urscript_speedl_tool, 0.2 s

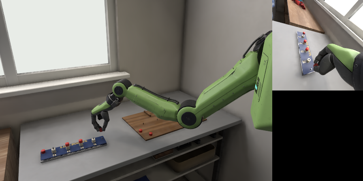R -164 463 783, 0 100 0, -96 0 28, 6, tips 16 35 124, 24 58 126, 6 56 125, -10 43 55. Base. Camera 538, 0 34 94, 100 1 0

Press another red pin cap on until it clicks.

speedl(in_tool([0.000, 0.000, 0.000, 0.00, 0.00, 0.00]), a=5)
rq_move(255)
set_thumb([0.000, 0.000, 0.000])
set_index([0.000, 0.000, 0.000])
set_middle([0.000, 0.000, 0.000])
set_ring([0.000, 0.000, 0.000])
set_base([0.000, 0.000, 0.00])
